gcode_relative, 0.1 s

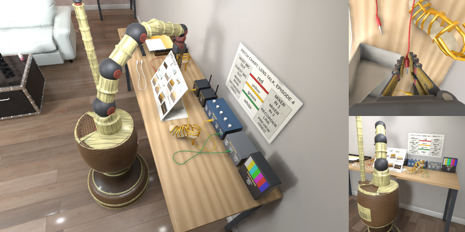R 504 491 976, -1 1 -100, 88 48 -1, 13. Base. Camera 300 -793 1854, 12 65 -75, 99 -9 8

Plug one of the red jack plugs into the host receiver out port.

G91 G1 X9.2 Y-24.3 Z-1.9 A0.0 B-0.5 C1.3 S0.1
